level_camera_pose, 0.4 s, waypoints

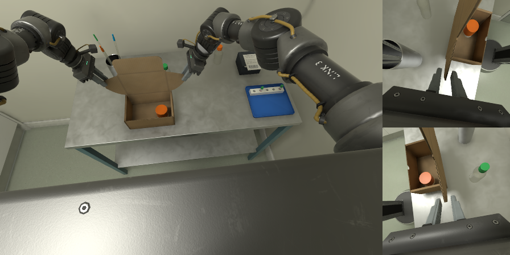R -31 628 553, -49 87 -6, -12 0 99, 23. L -382 617 512, 37 93 4, 12 0 -99, 23. Base. Camera 818, 0 91 42, 100 0 0
R492657388451587494488500599023 L405654378537593504512500401023 B500500500

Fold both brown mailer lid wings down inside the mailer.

R490661388452587494488500599000 L406658378537593505512500401000
